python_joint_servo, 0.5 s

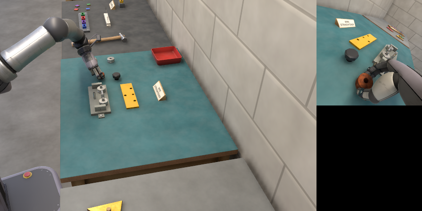R joints 117 -6 49 82 105 91 -2, 506 7 15, 33 -5 -94, -15 -99 0, 29, tips 13 19 104, 20 60 106, 5 60 105, -9 36 47. Torso joints 692. Base. Camera 137 -1276 830, 37 70 -60, 89 -46 1
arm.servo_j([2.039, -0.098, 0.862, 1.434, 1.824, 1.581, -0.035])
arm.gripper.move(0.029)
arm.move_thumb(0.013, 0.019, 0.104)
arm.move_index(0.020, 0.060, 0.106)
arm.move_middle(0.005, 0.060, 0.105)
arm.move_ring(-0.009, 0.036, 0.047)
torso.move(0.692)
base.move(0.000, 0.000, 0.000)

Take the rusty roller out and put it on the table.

arm.servo_j([2.084, -0.086, 0.889, 1.434, 1.838, 1.610, -0.080])
arm.gripper.move(0.037)
arm.move_thumb(0.013, 0.014, 0.104)
arm.move_index(0.020, 0.065, 0.105)
arm.move_middle(0.005, 0.064, 0.105)
arm.move_ring(-0.009, 0.035, 0.047)
